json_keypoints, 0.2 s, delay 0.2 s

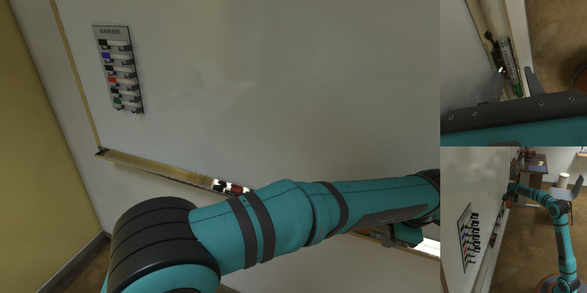R 834 -352 906, 27 10 -96, -90 -33 -29, 42. Camera 221 -278 1432, 63 59 -52, 69 -73 1
{"arm": {"points": [801.0, -364.6, 1020.7, 861.6, -342.1, 915.0, 805.9, -362.6, 896.9]}}

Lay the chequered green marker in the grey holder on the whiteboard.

{"arm": {"points": [803.0, -363.1, 993.9, 863.6, -340.6, 888.2, 807.9, -361.1, 870.1]}}
